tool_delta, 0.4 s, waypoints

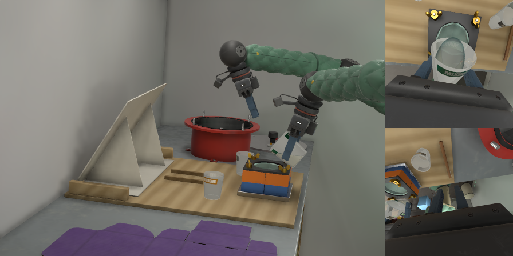R 230 373 2069, 41 91 -5, 13 0 99, 28. L 309 436 1803, -26 96 9, 33 0 94, 67. Base. Camera 576, 1 21 98, 100 -7 0

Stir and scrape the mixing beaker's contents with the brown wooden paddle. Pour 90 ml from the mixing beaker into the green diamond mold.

R500500500500500499500 L500500501500498500497 B500500500
